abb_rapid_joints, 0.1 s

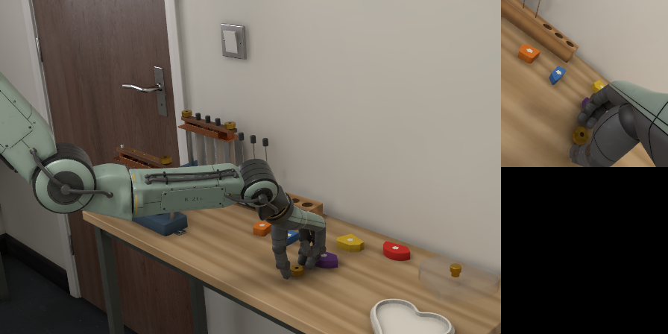R joints 18 25 60 21 -53 -35, 711 -128 22, 0 0 -100, 99 16 0, 40, tips 19 26 148, 31 86 150, 8 85 150, -14 48 80. Torso joints 759. Base. Camera -97 -1155 749, 53 77 -36, 81 -58 -5
MoveAbsJ [18.1,24.6,60.3,20.6,-52.9,-35.3], vmax, fine, tool0;
g_MoveTo 40.1;
Set_thumb [19.3,26.4,148.4];
Set_index [30.8,85.9,150.0];
Set_middle [8.4,85.3,149.5];
Set_ring [-13.6,48.2,79.5];
Set_torso [759.0];
Set_base [0.0,0.0,0.0];

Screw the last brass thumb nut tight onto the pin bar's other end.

MoveAbsJ [18.0,24.5,60.2,20.0,-52.6,-35.2], vmax, fine, tool0;
Set_thumb [19.4,26.4,148.4];
Set_index [30.6,86.1,149.9];
Set_ring [-13.7,48.5,78.9];
